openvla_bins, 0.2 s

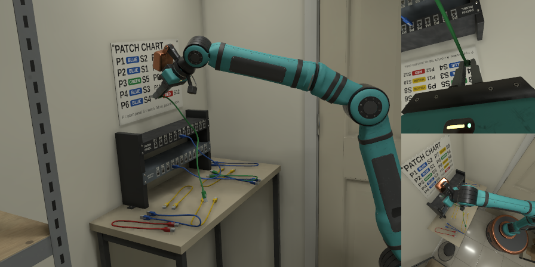R -147 -136 1419, -62 56 55, -52 23 -82, 13. Camera 599, -6 -97 -23

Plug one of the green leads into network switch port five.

128 128 128 128 128 128 0
